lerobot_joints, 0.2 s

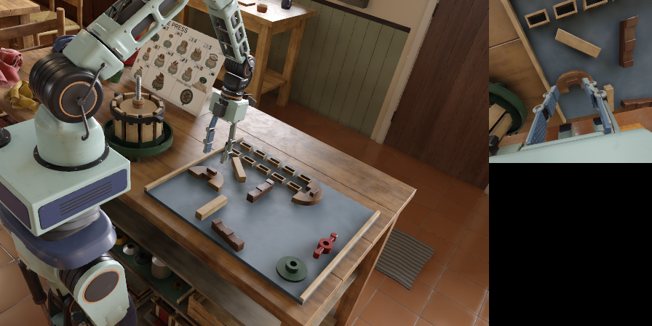R joints 9 48 9 99 -9 44 4, 491 -21 104, -18 1 -98, 1 -100 -1, 58. Torso joints 457. Base. Camera -375 -702 830, 69 45 -56, 63 -77 15
{"j1.pos": 9.2, "j2.pos": 47.6, "j3.pos": 8.8, "j4.pos": 99.0, "j5.pos": -9.4, "j6.pos": 44.3, "j7.pos": 4.0, "grip.pos": 42, "t1.pos": 456.9, "forward.pos": 0.0, "left.pos": 0.0, "turn_left.pos": 0.0}

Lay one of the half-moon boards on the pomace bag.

{"j1.pos": 9.2, "j2.pos": 47.8, "j3.pos": 8.5, "j4.pos": 99.3, "j5.pos": -9.9, "j6.pos": 43.8, "j7.pos": 3.6, "grip.pos": 42, "t1.pos": 457.0, "forward.pos": 0.1, "left.pos": 0.1, "turn_left.pos": 0.0}
